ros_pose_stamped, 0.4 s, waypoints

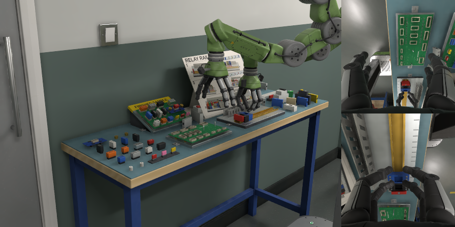R 319 241 66, 1 0 -100, -100 1 -1, 20, tips 18 -19 145, 18 18 145, -18 17 145, -18 -17 145. L 279 518 163, 0 0 -100, 100 -4 0, 126, tips 18 74 147, 18 -74 147, -18 -74 147, -18 74 147. Base. Camera -643 1619 545, 70 -66 -29, -69 -73 -1
right_pose: {position: {x: 0.3194, y: 0.2415, z: 0.0656}, orientation: {x: -0.705, y: 0.710, z: -0.003, w: 0.002}}
right_gripper: {position: 0.0202}
right_thumb: {thumb_x: 0.0184, thumb_y: -0.0186, thumb_z: 0.1454}
right_index: {index_x: 0.0184, index_y: 0.0177, index_z: 0.1446}
right_middle: {middle_x: -0.0184, middle_y: 0.0168, middle_z: 0.1448}
right_ring: {ring_x: -0.0184, ring_y: -0.0169, ring_z: 0.1446}
left_pose: {position: {x: 0.2792, y: 0.5183, z: 0.1633}, orientation: {x: 0.723, y: 0.691, z: 0.001, w: 0.001}}
left_gripper: {position: 0.1261}
left_thumb: {thumb_x: 0.0184, thumb_y: 0.0740, thumb_z: 0.1466}
left_index: {index_x: 0.0184, index_y: -0.0741, index_z: 0.1465}
left_middle: {middle_x: -0.0184, middle_y: -0.0741, middle_z: 0.1465}
left_ring: {ring_x: -0.0184, ring_y: 0.0741, ring_z: 0.1465}
base: {forward: 0.0000, left: 0.0000, turn_left: 0.000}

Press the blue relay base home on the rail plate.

right_pose: {position: {x: 0.3192, y: 0.2420, z: 0.0614}, orientation: {x: -0.704, y: 0.710, z: -0.001, w: -0.002}}
right_gripper: {position: 0.0280}
right_thumb: {thumb_x: 0.0184, thumb_y: -0.0223, thumb_z: 0.1467}
right_index: {index_x: 0.0184, index_y: 0.0219, index_z: 0.1470}
right_middle: {middle_x: -0.0184, middle_y: 0.0219, middle_z: 0.1469}
right_ring: {ring_x: -0.0184, ring_y: -0.0221, ring_z: 0.1468}
left_pose: {position: {x: 0.2794, y: 0.5175, z: 0.1636}, orientation: {x: 0.723, y: 0.691, z: -0.002, w: -0.001}}
base: {forward: 0.0001, left: 0.0000, turn_left: 0.000}
